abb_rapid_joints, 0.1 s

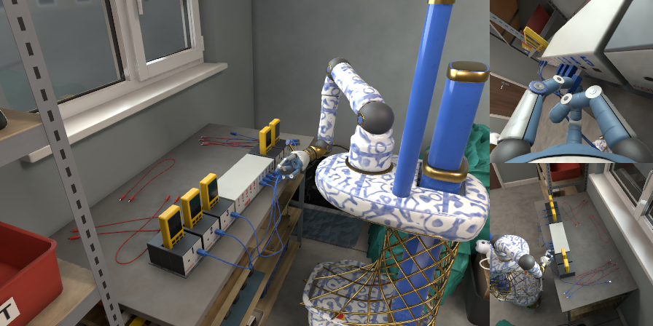R joints 55 69 10 123 73 68 -20, 401 4 812, 50 85 -18, 9 -25 -96, 12, tips 0 -5 143, -18 -10 95, -5 15 147. Torso joints 529. Base. Camera -63 1135 1501, 42 -78 -47, -89 -46 -4
MoveAbsJ [54.6,68.9,9.6,123.1,73.0,67.7,-20.2], vmax, fine, tool0;
g_MoveTo 12.1;
Set_thumb [0.0,-5.5,143.0];
Set_index [-17.9,-10.0,95.2];
Set_middle [-5.1,15.3,146.8];
Set_torso [528.9];
Set_base [0.0,0.0,0.0];

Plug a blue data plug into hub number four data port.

MoveAbsJ [53.9,68.7,9.7,122.1,72.8,67.8,-18.6], vmax, fine, tool0;
g_MoveTo 13.3;
Set_thumb [0.0,13.1,130.0];
Set_index [-17.8,-9.9,95.2];
Set_middle [4.9,-10.0,135.6];
Set_base [0.1,0.0,0.0];
